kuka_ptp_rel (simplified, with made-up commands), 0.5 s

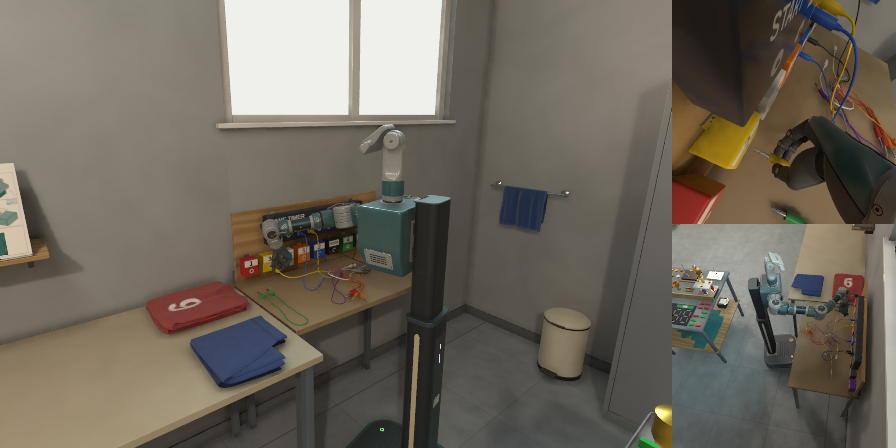R joints 78 9 -91 58 -119 98 -19, 659 -37 879, 29 18 -94, -25 -94 -25, 9, tips 16 33 125, 24 57 126, 6 58 125, -10 43 56, -22 42 50. Torso joints 706. Base. Camera -601 1145 1556, 59 -76 -26, -79 -61 0

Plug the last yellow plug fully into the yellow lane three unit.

PTP_REL {A1 0.42, A2 -1.47, A3 0.17, A4 -4.64, A5 0.61, A6 -0.82, A7 -3.34}
GRIP(0.0)
